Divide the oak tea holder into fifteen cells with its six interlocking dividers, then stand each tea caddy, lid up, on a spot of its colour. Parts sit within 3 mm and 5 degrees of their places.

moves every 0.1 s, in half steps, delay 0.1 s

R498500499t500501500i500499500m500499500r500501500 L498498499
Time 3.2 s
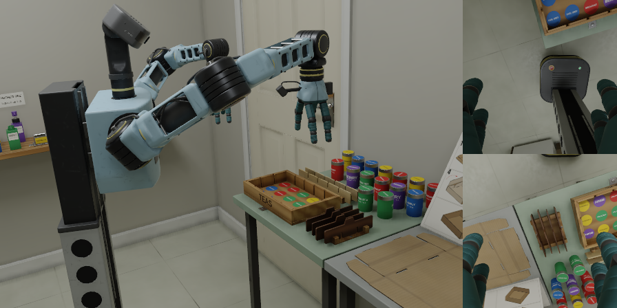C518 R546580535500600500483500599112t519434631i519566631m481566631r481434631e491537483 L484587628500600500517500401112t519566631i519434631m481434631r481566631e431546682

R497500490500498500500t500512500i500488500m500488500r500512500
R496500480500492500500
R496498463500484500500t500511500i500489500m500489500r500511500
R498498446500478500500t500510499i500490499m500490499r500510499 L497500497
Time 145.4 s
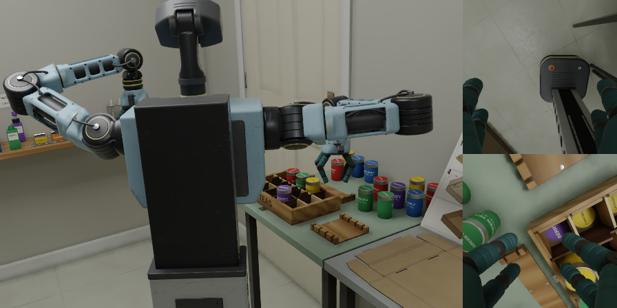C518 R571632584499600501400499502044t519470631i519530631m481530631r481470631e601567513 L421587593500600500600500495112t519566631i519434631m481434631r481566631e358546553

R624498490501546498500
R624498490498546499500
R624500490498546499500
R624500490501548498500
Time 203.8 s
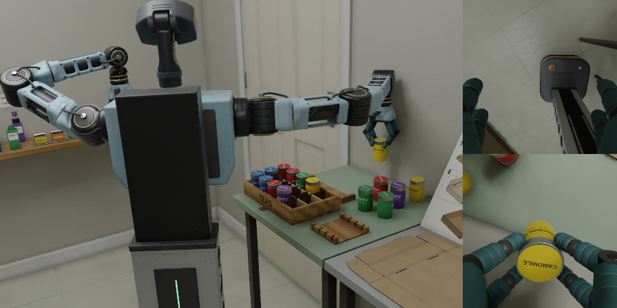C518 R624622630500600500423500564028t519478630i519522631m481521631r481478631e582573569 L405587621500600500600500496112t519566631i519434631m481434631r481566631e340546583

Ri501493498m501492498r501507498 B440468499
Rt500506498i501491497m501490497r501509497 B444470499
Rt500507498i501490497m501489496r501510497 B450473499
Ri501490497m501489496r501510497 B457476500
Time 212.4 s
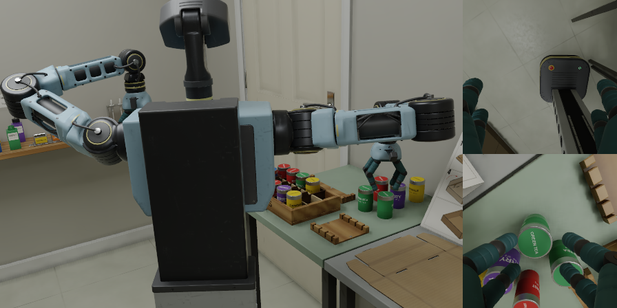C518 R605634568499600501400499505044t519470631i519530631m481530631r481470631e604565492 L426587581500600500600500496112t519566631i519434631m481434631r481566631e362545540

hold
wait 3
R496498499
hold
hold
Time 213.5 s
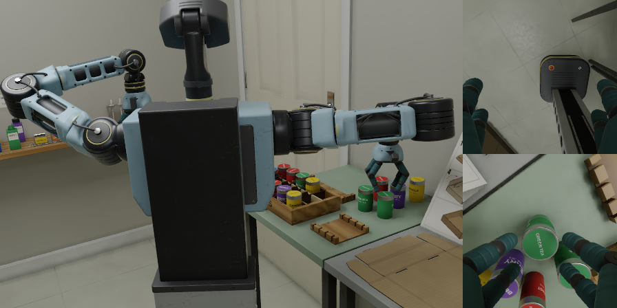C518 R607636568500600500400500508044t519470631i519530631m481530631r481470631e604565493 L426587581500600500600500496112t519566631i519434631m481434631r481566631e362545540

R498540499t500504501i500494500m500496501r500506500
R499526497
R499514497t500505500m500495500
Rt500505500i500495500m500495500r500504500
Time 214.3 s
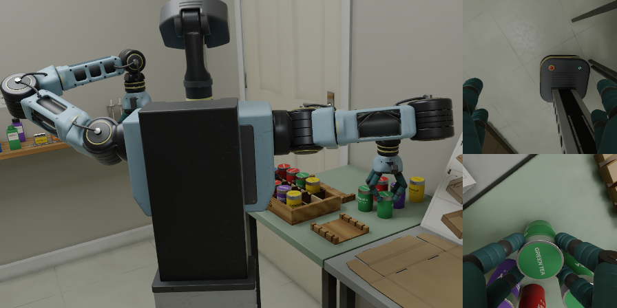C518 R607643568500600500400500508028t519478630i519522631m481522630r481479630e604566495 L426587581500600500600500496112t519566631i519434631m481434631r481566631e362545540

R498494499t500507498i500487496m500488497r500513496
R499472497
R496446499
R489414502500494500500r500512496
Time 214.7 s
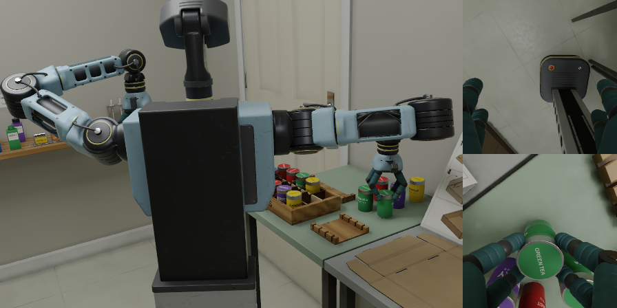C518 R607641568500600500400500508028t519478630i519522631m481522630r481479630e604566494 L426587581500600500600500496112t519566631i519434631m481434631r481566631e362545540

R477396507500486500500
R449394518500480500500t499508498i500485495m500486495r500515495
R425408527500478500500t499509498i500483495m500484495r500517495
R402428538500476500500t499510497i500482494m500484494r500517494
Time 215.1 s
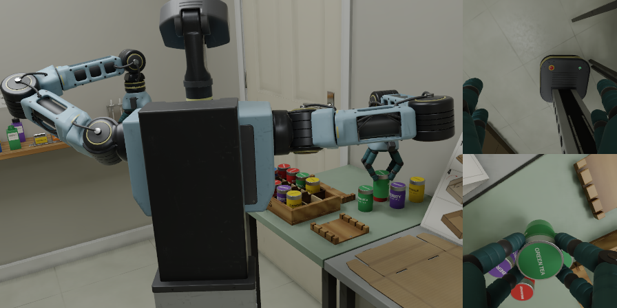C518 R602624570500600500400500500028t519478630i519522631m481522630r481479630e604565493 L426587581500600500600500496112t519566631i519434631m481434631r481566631e362545540

R390448542499476502500i500483494
R383464544499474502500m500485495
R379478545499474502500
R377488544500474500500
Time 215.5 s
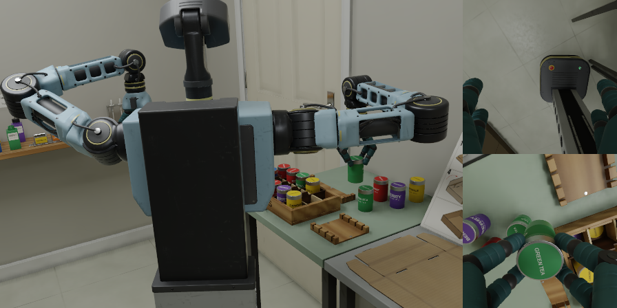C518 R583616577500600500401500486028t519478630i519522631m481522630r481479631e605568503 L426587581500600500600500496112t519566631i519434631m481434631r481566631e362545540

R376496546500474500500t500509498i500484495r500516495
R378502546500474500500e483530610
R378508546499474502500
R381516543499476502500
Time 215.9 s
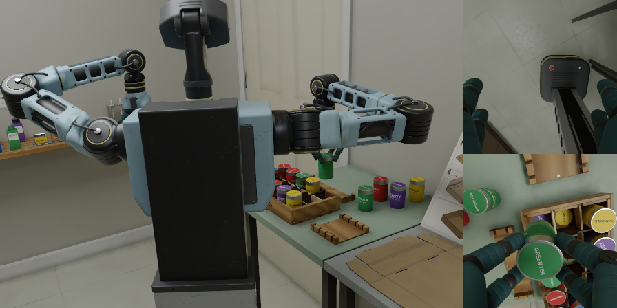C518 R562615586501600499404500470028t519478630i519522631m481522630r481479631e604574521 L426587581500600500600500496112t519566631i519434631m481434631r481566631e362545540

R388526542501476503500i500485495m500487496r500515495
R421544527501478503500t499508497i500486495r500514495
R459558513502480501500t499508498i500486496
R489548500i500487496m500488497r500514496
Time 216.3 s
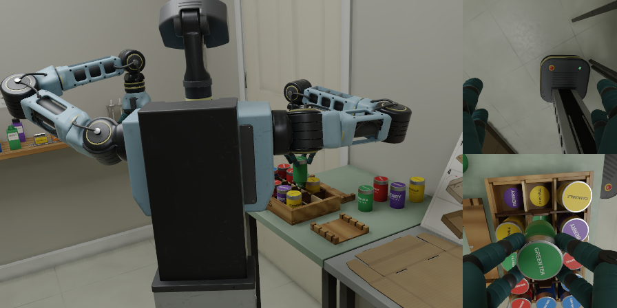C518 R545620593500600499410500457028t519478630i519522631m481522630r481478631e597578538 L425587581500600500600500496112t519566631i519434631m481434631r481566631e362545540

Ri500485496m500487496r500515495
R501506496
Rt500505498i500490497m500491497r500510497
Rt500505499m500492498r500509498
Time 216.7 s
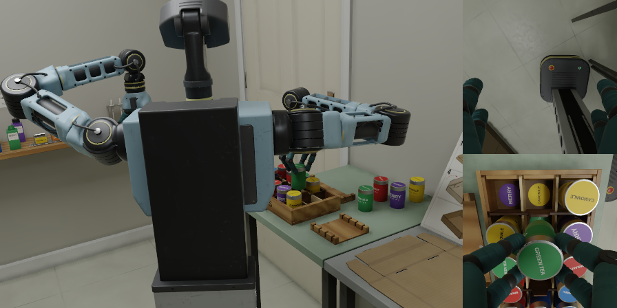C518 R544625592500600500411500454028t519478630i519522631m481522631r481479631e597580539 L426587581500600500600500496112t519566631i519434631m481434631r481566631e362545540

R500502500i500491498
R500520500i500490497r500510497
R500544500499500502500
R500568500
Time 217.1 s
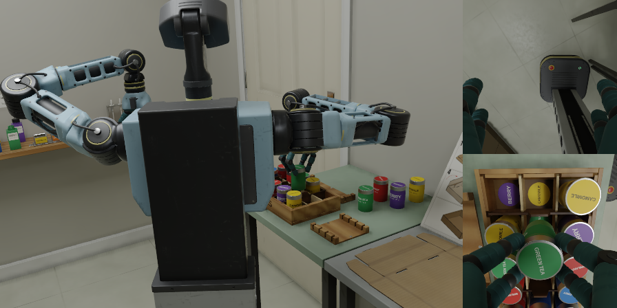C518 R544627593500600500411500454029t519477631i519522631m481522631r481478631e597581539 L425587581500600500600500496112t519566631i519434631m481434631r481566631e362545540

R501578498
R501564498t500506498i500489497m500490497r500511497
R499542497t500505499i500491498m500492498r500509498
R499518497t500502499i500497499m500497499r500503499
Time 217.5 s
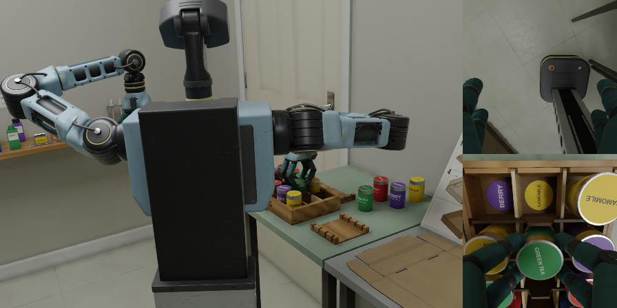C518 R544639593499600499411499454029t519478631i519522631m481522631r481478631e597584538 L425587581500600500600500496112t519566631i519434631m481434631r481566631e362545540

Rt500499500i500501500m500501500r500499500
R501498498t500496500i500503500m500503500r500497500
R501494498t500499500i500501500m500501500r500499500
R501484498t500497500i500502500m500502500r500498500
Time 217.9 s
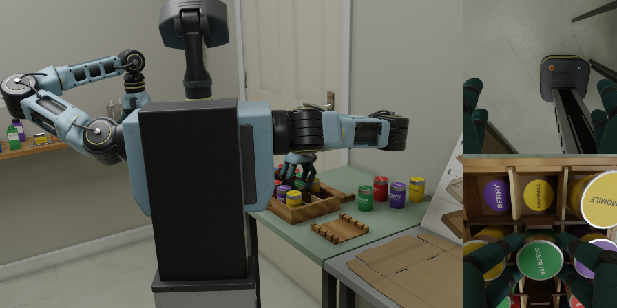C518 R544641593499600499411499454033t519475631i519525631m481524631r481476631e597585538 L425587581500600500600500496112t519566631i519434631m481434631r481566631e362545540

R501476498t500496500i500505500m500505500r500495500
R499478497r500494500
Rt500497500
hold
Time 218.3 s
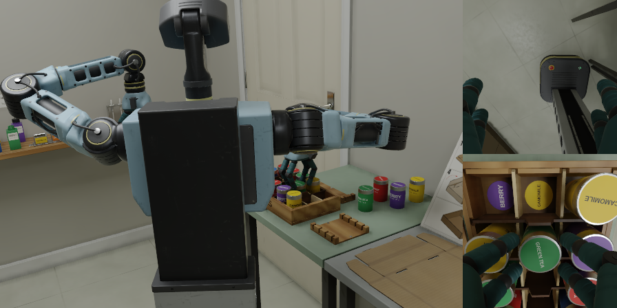C518 R544638593499600499411499454041t519471631i519529631m481528631r481472631e597584537 L425587581500600500600500496112t519566631i519434631m481434631r481566631e362545540

hold
Rm500501500
hold
hold
R501498498
R503500499
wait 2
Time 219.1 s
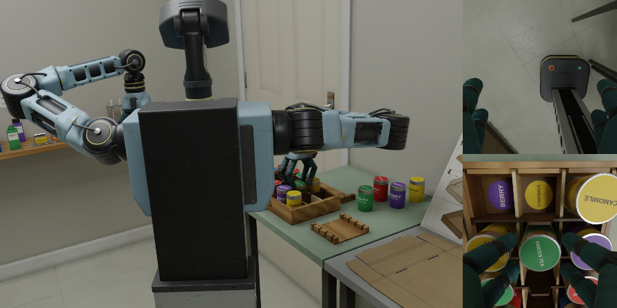C518 R544637593499600499411499454043t519471631i519530631m481530631r481470631e597584538 L425587581500600500600500496112t519566631i519434631m481434631r481566631e362545540

hold
R503476497
R515456495
R552456491
R592474485
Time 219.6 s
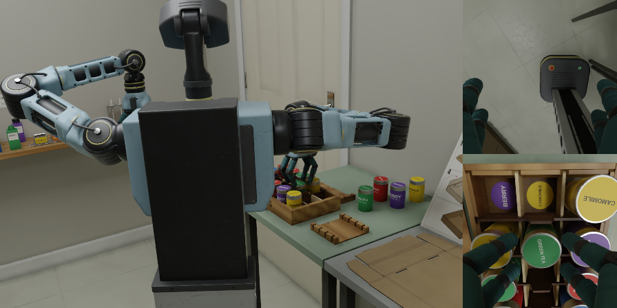C518 R545634593499600499411499454043t519471631i519530631m481530631r481470631e597583537 L425587581500600500600500496112t519566631i519434631m481434631r481566631e362545540

R622490483
R633498483
R633500483
R633500483501500498500
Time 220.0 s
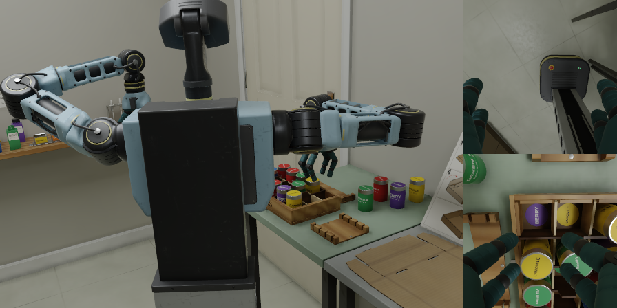C518 R563631590499600499411499454043t519471631i519530631m481530631r481470631e603578525 L425587581500600500600500496112t519566631i519434631m481434631r481566631e362546540

R631500482
R634500481
R631500482503500499500
R631502482
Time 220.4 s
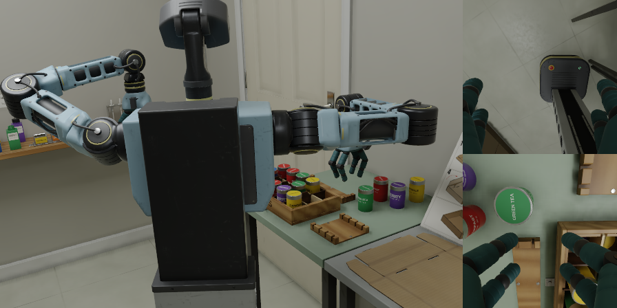C518 R586632588499600499411499454043t519471631i519530631m481530631r481470631e605573514 L425587581500600500600500496112t519566631i519434631m481434631r481566631e362546540

R631506482
R627508483
R613514484
R589516487
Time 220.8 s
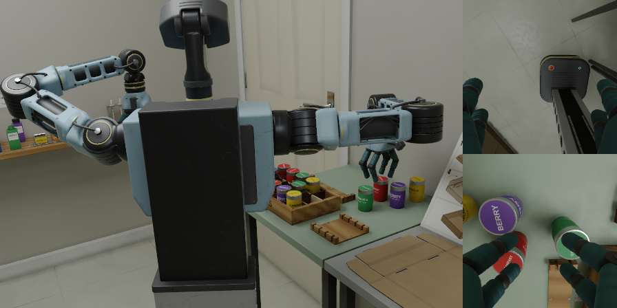C518 R609632585499600500411499454043t519471631i519530631m481530631r481470631e605571509 L426587581500600500600500496112t519566631i519434631m481434631r481566631e362545540

R554514491
hold
R504502499
R498498499
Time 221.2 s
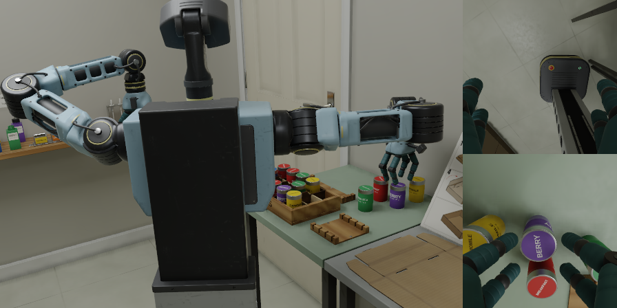C518 R621635583499600500411499454043t519471631i519530631m481530631r481470631e605571509 L426587581500600500600500496112t519566631i519434631m481434631r481566631e362545540

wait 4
R496498499
hold
hold
hold
R500518500
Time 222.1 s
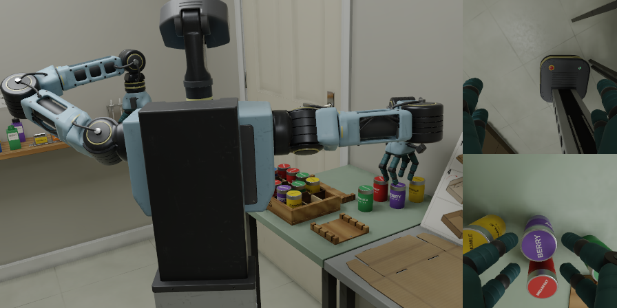C518 R621635583500600500411500454043t519471631i519530631m481530631r481470631e605571509 L426587581500600500600500496112t519566631i519434631m481434631r481566631e362545540

R502538501
R500548500
R500540500t500504500i500495500m500495500r500505500
R499526497
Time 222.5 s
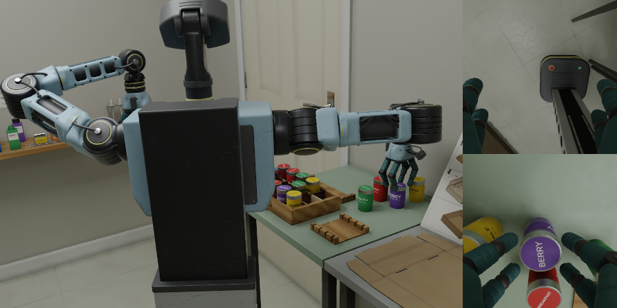C518 R621641584500600500411500454043t519471631i519530631m481530631r481470631e605572510 L426587581500600500600500496112t519566631i519434631m481434631r481566631e362545540

R498512499t500504500i500495500r500505500
Rt500504500i500495500m500496500r500505500
Rt499500500i500498500m500499500r500502500
Rt500506499i500490498m500490498r500510498
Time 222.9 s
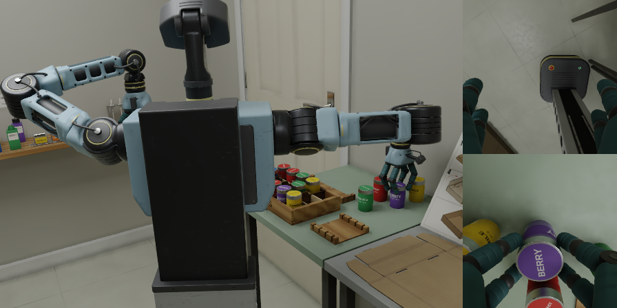C518 R621644584500600500411500454032t519476631i519524631m481524631r481476631e605573511 L426587581500600500600500496112t519566631i519434631m481434631r481566631e362545540

Rt500512496i500480493m500481494r500519493
Rt500515495i500477491m500477492r500523491
R499494497t500512496i500480492m500482493r500520492
R497470497t499509498i500482494m500483494r500518494
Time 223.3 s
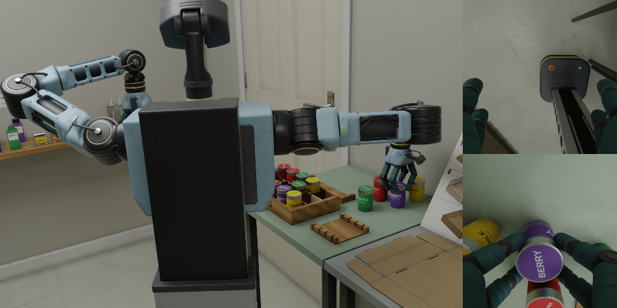C518 R621644584500600500411500454027t519478630i519521631m481521630r481478630e605573511 L426587581500600500600500496112t519566631i519434631m481434631r481566631e362545540

R491440497i500484494m500484495r500517494
R473408499m500485495r500516495
R451392500
R421400502t500510497i500483494m500484494r500517494
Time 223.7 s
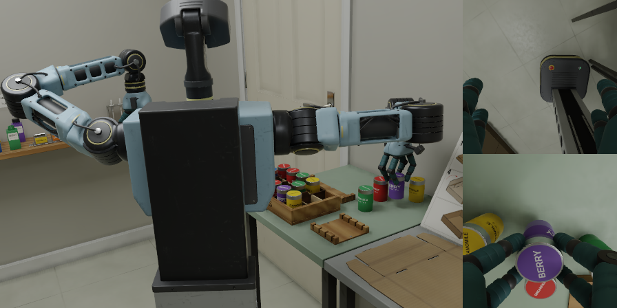C518 R619633584500600500411500454027t519478630i519521630m481521630r481478630e605571509 L426587581500600500600500496112t519566631i519434631m481434631r481566631e362545540

R395420504
R376452503
R365476504t500509498i500485495m500485495
R359494504
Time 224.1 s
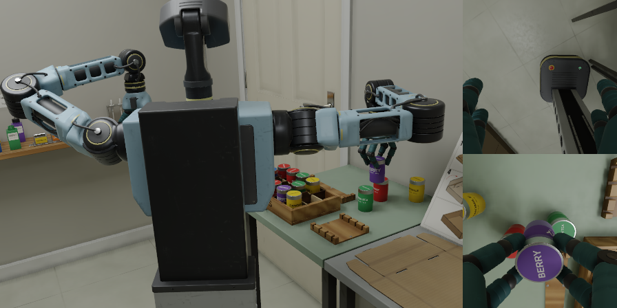C518 R605621585500600501411501454027t519478630i519521630m481521630r481478630e605570508 L426587581500600500600500496112t519566631i519434631m481434631r481566631e362545540

R356504505t499508498m500486495r500516495
R356514505
R363524505497500503500i500486495r500515495e492522559 Le500500500
R382534503
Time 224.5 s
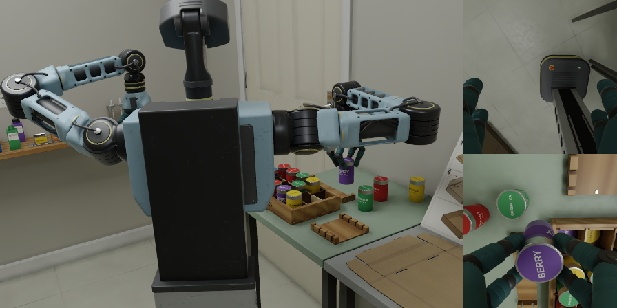C518 R578622586500600500411501454027t519478630i519521630m481521630r481478630e605572513 L426587581500600500600500496112t519566631i519434631m481434631r481566631e362545540

R410540503m500487496
R445532500
hold
hold
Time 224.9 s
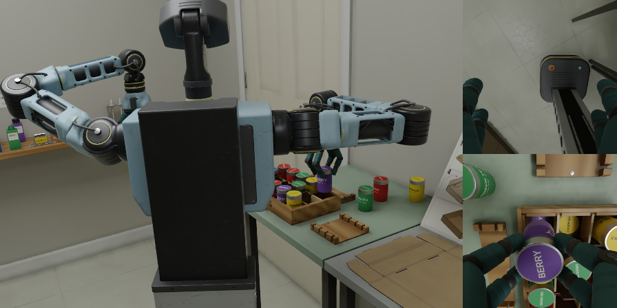C518 R564628587500600499411499454027t519478630i519521630m481521630r481478630e604576522 L425587581500600500600500496112t519566631i519434631m481434631r481566631e362545540

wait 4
R501500498
hold
hold
R501522496502500501500
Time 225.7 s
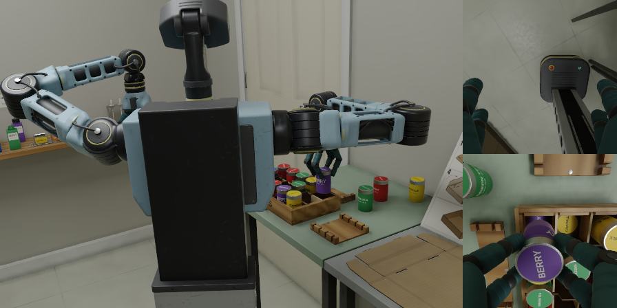C518 R563629587499600499411499454027t519478630i519521630m481521630r481478630e604576522 L425587581500600500600500496112t519566631i519434631m481434631r481566631e362545540

R501546496504498501500
R501562496
R501560498
R499548497502500501500
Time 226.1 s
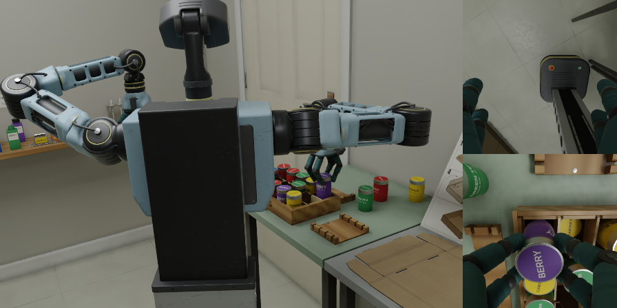C518 R563635586498600500412499453027t519478630i519521630m481521630r481478630e604577521 L425587581500600500600500496112t519566631i519434631m481434631r481566631e362545540

R499532497t500506498i500490497m500490497r500511497
R499516497t500502499i500497499m500497499r500504499
Rt500499500i500501500m500501500r500499500
R499498497t500497500i500503500m500503500r500497500
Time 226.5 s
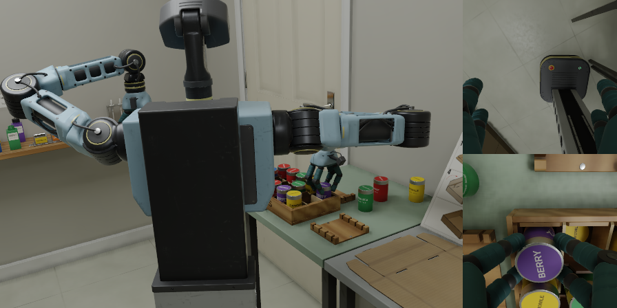C518 R563642586498600501412499453028t519478630i519522630m481522630r481478631e604578521 L425587581500600500600500496112t519566631i519434631m481434631r481566631e362545540

R500494500t500495500i500505500m500505500r500495500
R500484500t500493500i500507500m500507500r500493500
R501476498t500495500
R499478497t500497501
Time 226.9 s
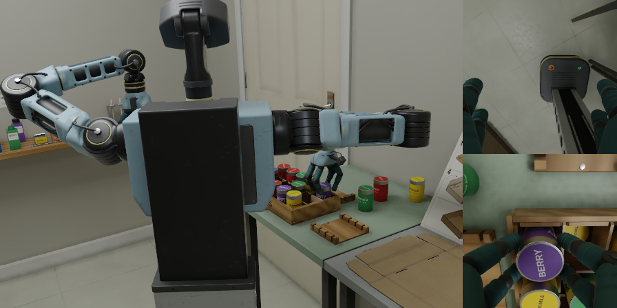C518 R563641587498600501412499453037t519473630i519526631m481526630r481473631e604578521 L426587581500600500600500496112t519566631i519434631m481434631r481566631e362545540

Rm500502501
hold
hold
R507476498
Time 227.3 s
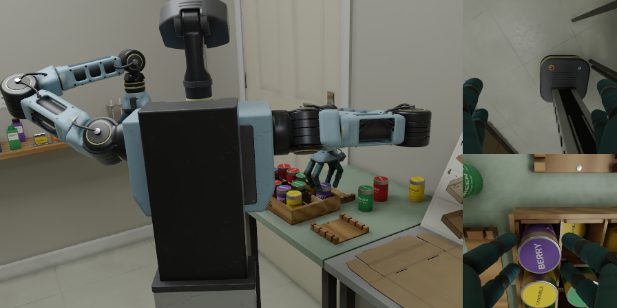C518 R563638586498600501412499453044t519470631i519530631m481530631r481470631e604577521 L425587581500600500600500496112t519566631i519434631m481434631r481566631e362545540

R519454500
R554450502
R589464506
R618482507
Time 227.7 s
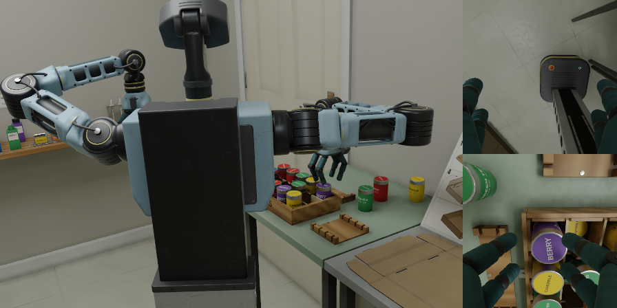C518 R569632587498600501412499453044t519470631i519530631m481531631r481470631e604576519 L425587581500600500600500496112t519566631i519434631m481434631r481566631e362545540

R630492509
R632498510
R632500510
R632500510
